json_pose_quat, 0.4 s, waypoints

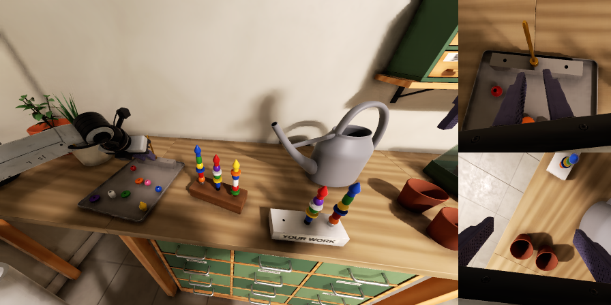R 392 -387 327, 0 0 -100, 94 34 0, 128. L 611 383 77, 61 8 -79, 13 -99 0, 28. Base. Head 6 35. Camera 158 9 442, 81 9 -57, 10 -99 0
{"right": {"position": [0.392, -0.387, 0.327], "rotation": [0.000, 0.575, 0.818, 0.000], "gripper": 0.128}, "left": {"position": [0.611, 0.383, 0.077], "rotation": [0.023, -0.943, -0.062, -0.325], "gripper": 0.028}, "base": [0.000, 0.000, 0.000], "head": [0.104, 0.611]}

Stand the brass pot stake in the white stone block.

{"left": {"position": [0.655, 0.387, 0.056]}}
